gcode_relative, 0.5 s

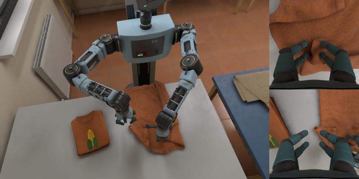R 491 -191 921, 0 0 -100, 0 100 0, 30, tips 19 -23 131, 19 23 131, -19 23 131, -19 -23 131. L 571 -8 824, 0 0 -100, -97 25 0, 32, tips 19 24 131, 19 -24 131, -19 -24 131, -19 24 131. Base. Camera 829 -141 1753, -53 2 -84, 14 99 -6

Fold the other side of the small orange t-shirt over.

T1 G91 G1 X0.0 Y0.0 Z0.0 A0.0 B0.0 C0.0 S29.9
T2 G91 G1 X0.0 Y0.0 Z0.0 A0.0 B0.0 C0.0 S18.5
T2 M100 (thumb) 0.0 -7.8 -0.1
T2 M100 (index) 0.0 7.3 -0.1
T2 M100 (middle) 0.0 7.3 -0.1
T2 M100 (ring) 0.0 -7.5 0.1
